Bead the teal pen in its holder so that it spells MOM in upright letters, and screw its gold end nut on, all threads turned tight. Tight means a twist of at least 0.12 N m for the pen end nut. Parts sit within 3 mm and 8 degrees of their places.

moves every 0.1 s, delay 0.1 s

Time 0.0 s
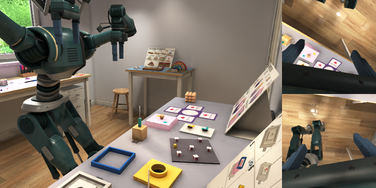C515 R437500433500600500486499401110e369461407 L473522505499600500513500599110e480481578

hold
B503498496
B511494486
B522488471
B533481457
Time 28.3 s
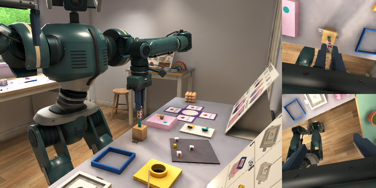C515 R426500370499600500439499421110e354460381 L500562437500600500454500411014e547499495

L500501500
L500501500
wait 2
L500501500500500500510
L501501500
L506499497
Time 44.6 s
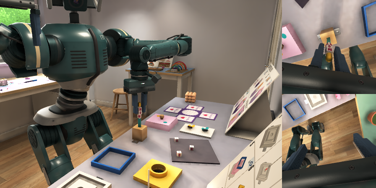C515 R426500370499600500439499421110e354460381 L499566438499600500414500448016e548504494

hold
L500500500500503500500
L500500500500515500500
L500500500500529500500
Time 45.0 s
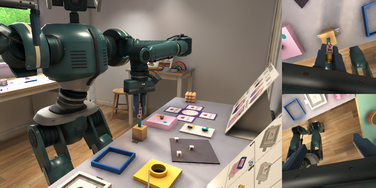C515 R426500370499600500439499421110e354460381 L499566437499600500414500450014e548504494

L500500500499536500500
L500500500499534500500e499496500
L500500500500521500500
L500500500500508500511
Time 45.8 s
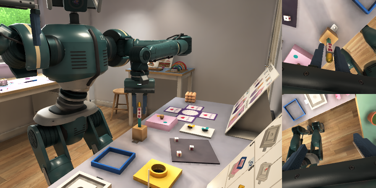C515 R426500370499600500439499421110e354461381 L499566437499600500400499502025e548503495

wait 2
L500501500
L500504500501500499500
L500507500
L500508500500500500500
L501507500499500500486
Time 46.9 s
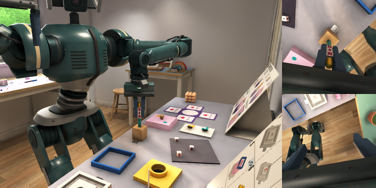C515 R426500370499600500439499421110e354461381 L499569437500600500400500502014e548505494

L501500500501513500500
L501500500501524500500
L500500500500530500500
L499500500500529500500
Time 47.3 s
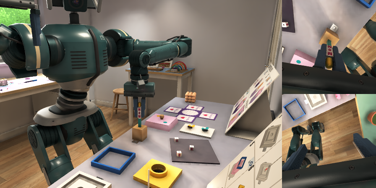C515 R426500370499600500439499421110e354461381 L500569437500600500402500520014e548505494

L500500500500518500500
L500500500500506500511
hold
hold
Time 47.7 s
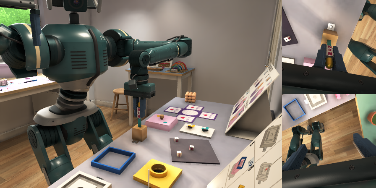C515 R426500370499600500439499421110e354461381 L499569437500600500412500547019e548505494

hold
L500500500500498500500
L500499500500487500500
L500498500500475500500
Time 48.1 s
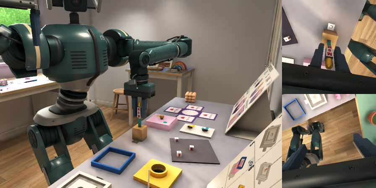C515 R426500370499600500439499421110e354461381 L499569437500600500411500546025e548505494

L500497500500468500500
L500496500500465500500
L500494500500462500500e500495500
L500493501500460500500e501494502
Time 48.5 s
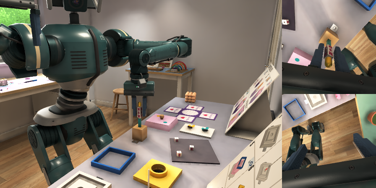C515 R426500370499600500439499421110e354461381 L499568437500600500400500503025e548505494

L500493501499459500500e501496503
L500493500499458500500e500498501
L500492499500457500500e501496501
L500492499500457501500e500494501
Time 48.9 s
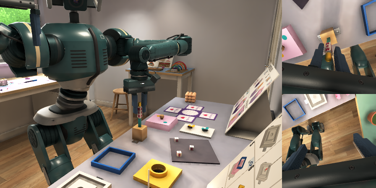C515 R426500370499600500439499421110e354460381 L499565438500600500422500438025e548503495

L500493500500457501500
L500493500500457500500
L500493500500458500500
L500494500500460500500
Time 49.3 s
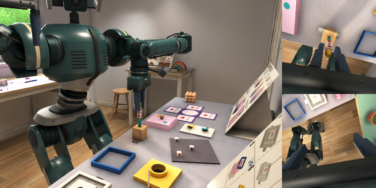C515 R426500370499600500439499421110e354461381 L499562438500600500468500405025e548501495

L500495500500461500500
L500495500500463500500
L500496500500466500500
L500498500500470500500
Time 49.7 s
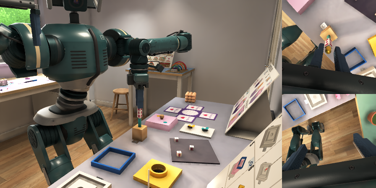C515 R426500370499600500439499421110e354461381 L499559437500600500526500403025e547500495

L500499500500482501500
hold
L500500500500499500500
hold
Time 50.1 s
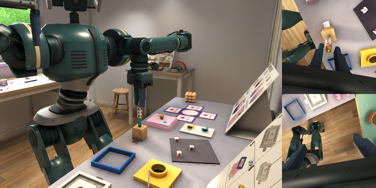C515 R426500370499600500439499421110e354461381 L499559438499600500552500415025e548499495

hold
L500500500500501500475
L500500500500505500500
L500500500500525500500e499498499
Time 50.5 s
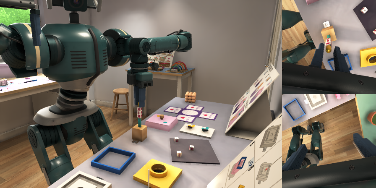C515 R426500370499600500439499421110e354461381 L499559437500600500551500414015e547499495

L500500500500547500500
L500500500500557500500
L500500500500559500500
L500500500500560499500
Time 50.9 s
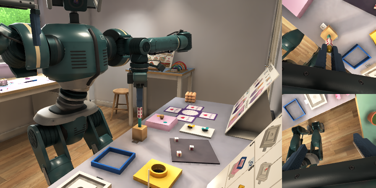C515 R426500370499600500439499421110e354461381 L499559438500600500485500401012e548500495

L500500500500560499500e501500501
L500500500500560500500
L500500500500560500500
L500500500500559500500
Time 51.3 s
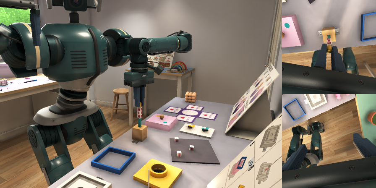C515 R426500370499600500439499421110e354460381 L499559438500600500413500451012e548501495

L500500500500559500500
L499500499500560500500e501500501
L499500499500560500500
L499500500500560500500
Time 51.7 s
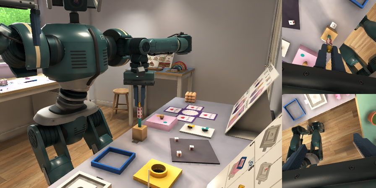C515 R426500370499600500439499421110e354460381 L499559438500600500404500526012e548502495

L500500500500559500500
L500500500500559500500
L500500500500560500500e500500501
L500500500500560500500
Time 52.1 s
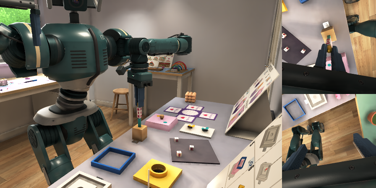C515 R426500370499600500439499421110e354460381 L499559438500600500471500596012e548503495

L500500500501560500500
L500500500501559500500
L500500500500559500500
L500500500500560500500e499500499
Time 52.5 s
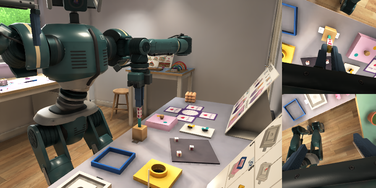C515 R426500370499600500439499421110e354461381 L499559438500600500556500583012e548504495

L499500500500560500500
L499500500500560500500
L500500500500560500500
L500500500500559500500e499499499
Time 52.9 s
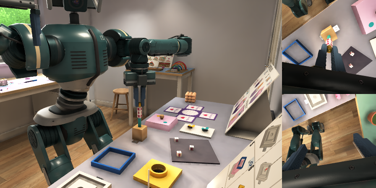C515 R426500370499600500439499421110e354461381 L499559438500600500600500507012e548505495

L500500500500555500510
L499500500500535500506
L500500500500513500500
hold
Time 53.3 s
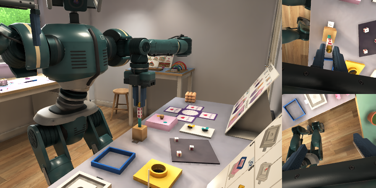C515 R426500370499600500439499421110e354461381 L499559438500600500585500447021e548505495

L500500500500495500500
L500500500500474500500
L500500500500453500500
L500500500500443500500
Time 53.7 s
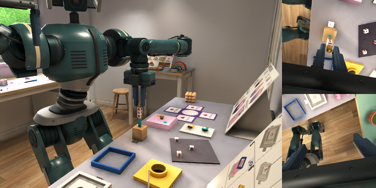C515 R426500370499600500439499421110e354461381 L499559438500600500595500469018e548505495

L500500500500441500500
L500500500499440501500e500495502
L500500500499440501500
L500500500500440500500
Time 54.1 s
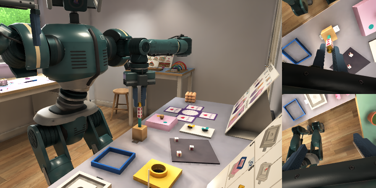C515 R426500370499600500439499421110e354461381 L499559438500600500590500544018e548504495

L500500500500441500500
L500500500500441500500
L500500500500440500500
L500500500500440500500
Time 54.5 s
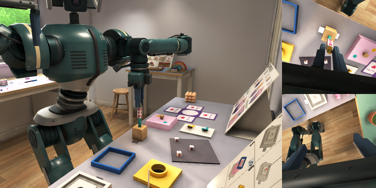C515 R426500370499600500439499421110e354461381 L499559438500600500521500598018e548503495

L500500500499441500500
L500500500499441500500e501497502
L500500500499440501500
L500500500500440501500
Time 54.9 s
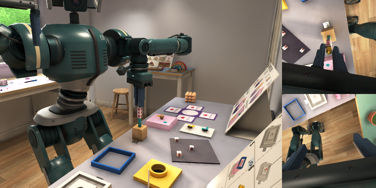C515 R426500370499600500439499421110e354460381 L499559438500600500437500578018e548503495

L500501500500440501500e500496501
L500500499500440500500
L500499500500441500500
L500500500500441500500
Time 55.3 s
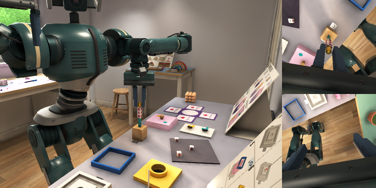C515 R426500370499600500439499421110e354460381 L499559437500600500401500488018e548501495

L500500500500440500500
L500500500500440500500
L500500500500441500500
L500500500500441500500e500496500
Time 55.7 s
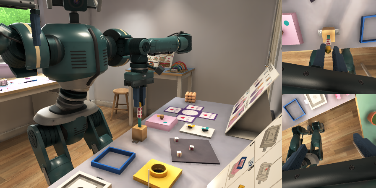C515 R426500370499600500439499421110e354460381 L499559437500600500448500415018e548501495

L500500500500440500500
L500500500499440500500
L500500500499445500500
L500500500500465501500
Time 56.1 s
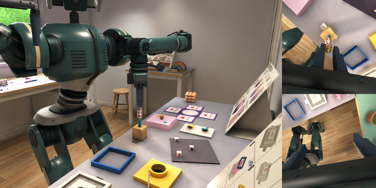C515 R426500370499600500439499421110e354460381 L499559437500600500523500403018e547500495

hold
L500500500500498500500
hold
hold
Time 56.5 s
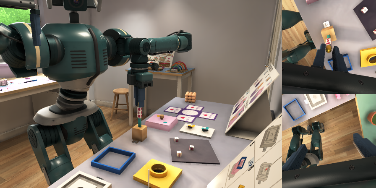C515 R426500370499600500439499421110e354460381 L499559437500600500552500415018e548500495

L500500500500501500482
L500500500500505500500
L500500500500525500500e499498499
L500500500500547500500
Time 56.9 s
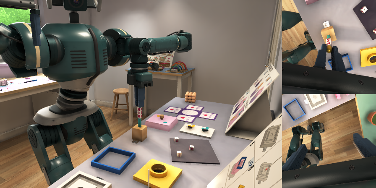C515 R426500370499600500439499421110e354460381 L499559437500600500549500413013e548500495

L500500500500557500500
L500500500500559500500
L500500500500560500500
L500500500500560499500e500499500
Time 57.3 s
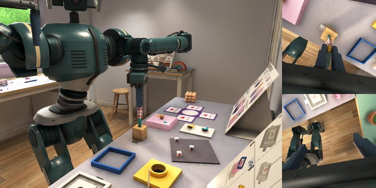C515 R426500370499600500439499421110e354460381 L499559438500600500463500407012e548501495

L500500500500560499500
L500500500500559500500
L500500500500559500500
L500500500500560500500
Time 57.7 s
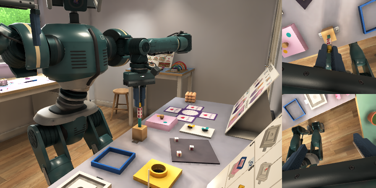C515 R426500370499600500439499421110e354461381 L499559438500600500408500461012e548501495

L499500499500560500500
L499500499500560500500e501500501
L499500500500560500500
L500500500500559500500
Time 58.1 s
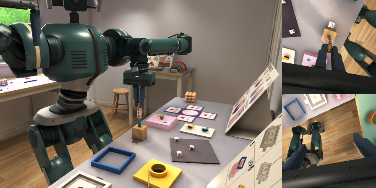C515 R426500370499600500439499421110e354460381 L499559438500600500412500547012e548502495

L500500500500559500500
L500500500500560500500
L500500500500560500500e500499501
L500500500500559500500
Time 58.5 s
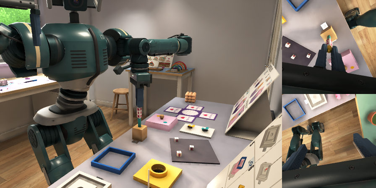C515 R426500370499600500439499421110e354460381 L499559438500600500482500598012e548503495

L500500500500559500500
L500500500500560499500
L500500499500560499500
L499500499500560500500
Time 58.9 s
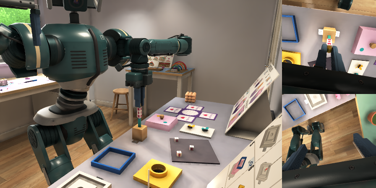C515 R426500370499600500439499421110e354461381 L499559438500600500574500568012e548504495

L499500500500560500500e499499499
L500500500500560500500
L500500500500559500500
L500500500500555500510
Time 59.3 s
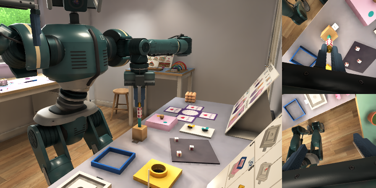C515 R426500370499600500439499421110e354461381 L499559438500600500600500496012e548504495

L500500500500535500506
L500500500500513500500
hold
L500500500500495500500
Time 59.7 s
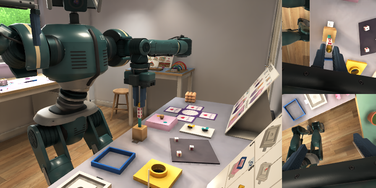C515 R426500370499600500439499421110e354461381 L499559437500600500584500445018e548505495

L500500500500475500500
L500500500500453500500e500495500
L500500500500442500500
L499500500500441500500
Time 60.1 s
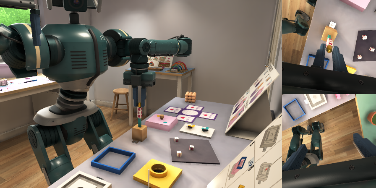C515 R426500370499600500439499421110e354461381 L499559438500600500598500479018e548504495

L500500500500441501500
L500500500499440501500
L500500500499440500500
L500500500500440500500
